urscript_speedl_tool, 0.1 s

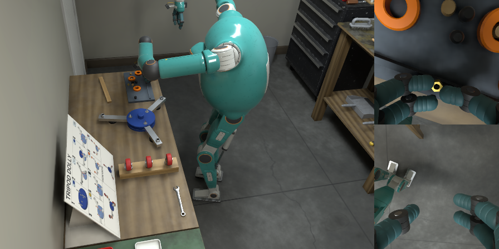R -2 977 2021, 0 100 0, -35 0 94, 40, tips 0 -29 145, 12 28 146, -12 28 146. L -168 1164 1694, 1 100 -1, -53 1 85, 3, tips 0 12 129, 12 -11 131, -12 -6 130. Base. Camera 1187, 3 66 75, 100 -5 0

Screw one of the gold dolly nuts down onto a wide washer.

speedl(in_tool([0.000, 0.000, 0.000, 0.00, 0.00, 0.00]), a=5) # right
rq_move(175) # right
set_thumb([0.000, 0.000, 0.000]) # right
set_index([0.000, 0.000, 0.000]) # right
set_middle([0.000, 0.000, 0.000]) # right
speedl(in_tool([0.001, -0.006, -0.059, 0.00, 0.00, 0.00]), a=5) # left
rq_move(255) # left
set_thumb([0.000, 0.000, 0.000]) # left
set_index([0.000, 0.000, 0.000]) # left
set_middle([0.000, 0.000, 0.000]) # left
set_base([0.000, 0.000, 0.00])
